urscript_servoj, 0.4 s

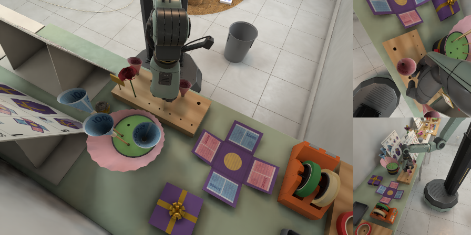R joints -13 22 73 -5 -100 8, 536 113 837, -65 -12 -75, 76 0 -66, 3, tips 22 40 129, 24 73 130, 8 52 89, -13 48 80. Torso joints 749. Camera 944 165 1369, -46 -2 -89, -11 99 4
servoj([-0.2309, 0.3776, 1.2810, -0.0799, -1.7441, 0.1481])
rq_move(248)
set_thumb([0.022, 0.040, 0.129])
set_index([0.024, 0.073, 0.130])
set_middle([0.008, 0.052, 0.089])
set_ring([-0.013, 0.048, 0.080])
set_torso([0.749])

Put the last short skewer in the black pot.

servoj([-0.2852, 0.3080, 1.3864, -0.2000, -1.7805, 0.4382])
